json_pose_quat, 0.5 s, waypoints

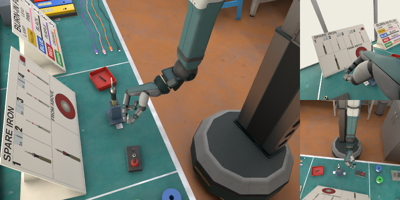R 688 -48 130, 67 46 -58, 58 -81 2, 0, tips 15 36 124, 16 54 125, 7 45 63. Camera 909 429 840, -34 -55 -76, -86 51 2
{"arm": {"position": [0.688, -0.048, 0.130], "rotation": [0.131, -0.846, -0.276, -0.437], "gripper": 0.000, "thumb": [0.015, 0.036, 0.124], "index": [0.016, 0.054, 0.125], "middle": [0.007, 0.045, 0.063]}}

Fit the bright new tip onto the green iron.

{"arm": {"position": [0.675, -0.117, 0.211], "rotation": [0.109, -0.858, -0.221, -0.451], "thumb": [0.016, 0.042, 0.122], "index": [0.017, 0.046, 0.122]}}
